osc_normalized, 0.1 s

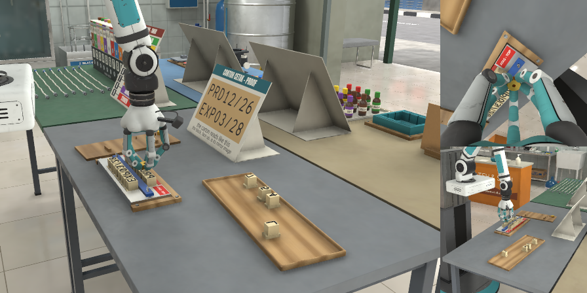R 402 36 97, 0 1 -100, -98 20 0, 21, tips 0 -17 146, 17 -5 146, 11 15 146, -11 16 146, -17 -6 146. Base. Camera 197 -1053 530, 33 88 -34, 94 -34 0

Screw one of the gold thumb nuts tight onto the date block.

[0.001, -0.025, -0.019, -0.001, -0.001, 0.034, 0.92, 0.000, 0.000, 0.000, 0.000, 0.000, 0.000, 0.000, 0.000, 0.000, 0.000, 0.000, 0.000, 0.000, 0.000, 0.000, 0.000, 0.000, 0.000]
